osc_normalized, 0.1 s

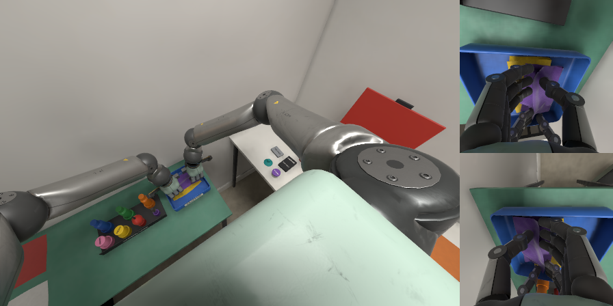R 554 -106 44, 21 9 -97, -98 -5 -22, 9, tips 0 -14 145, 23 13 146, 0 13 147, -23 11 146. L 541 7 42, 21 -5 -98, 98 9 20, 10, tips 0 14 145, 23 -13 146, 0 -14 147, -23 -13 146. Base. Camera 117 -41 808, 48 -32 -82, -55 -83 0

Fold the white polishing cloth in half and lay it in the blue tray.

[-0.007, -0.001, 0.000, 0.000, 0.000, 0.000, 0.71, 0.000, 0.000, 0.000, 0.000, 0.000, 0.000, 0.000, 0.000, 0.000, 0.000, 0.000, 0.000, -0.007, 0.001, 0.000, 0.000, 0.000, 0.000, 0.70, 0.000, 0.000, 0.000, 0.000, 0.000, 0.000, 0.000, 0.000, 0.000, 0.000, 0.000, 0.000, 0.000, 0.000, 0.000]
